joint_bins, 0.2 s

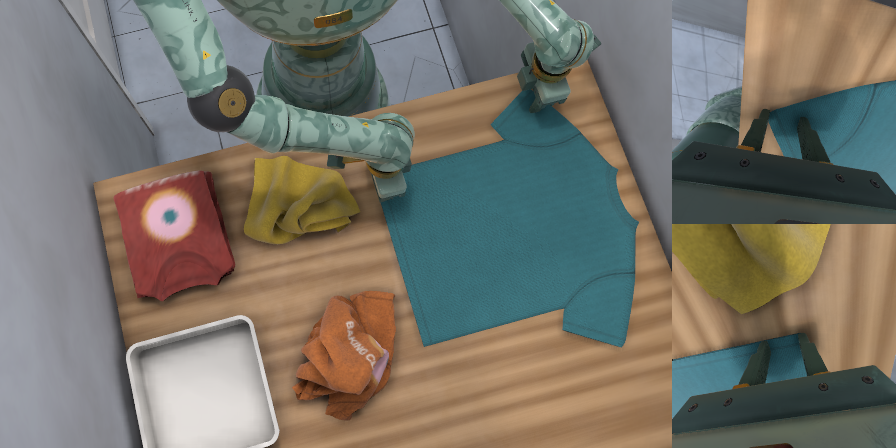R joints 50 -5 -110 59 -141 69 -29, 322 40 14, 1 -1 -100, -100 0 -1, 40. L joints -13 -2 26 97 36 -100 95, 227 367 14, -1 0 -100, 100 0 -1, 40. Torso joints 514. Base. Camera 701 -133 1302, -24 5 -97, 26 97 -1

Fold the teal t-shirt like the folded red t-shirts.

128 128 129 128 129 128 127 76 129 128 128 127 127 128 128 76 128 128 128 128
